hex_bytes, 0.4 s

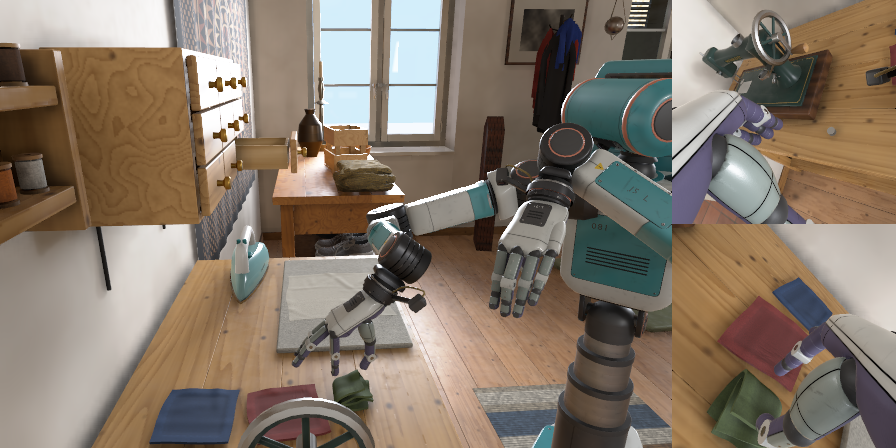R 21 496 701, 0 100 0, -97 0 -23, 73, tips 14 19 123, 21 73 124, 4 140 106, -16 134 101, -34 110 92. L 263 304 611, 0 100 0, 65 0 76, 93, tips 15 10 122, 21 -103 119, 4 -105 123, -13 -106 119, -28 -102 98. Camera 570, 0 31 95, 100 0 0

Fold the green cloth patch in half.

86B71D8668038004BE31B8067F28018008008008008008007FF8157E97F08357D3800800800800800800000800800800800800800800800800800800800800800800
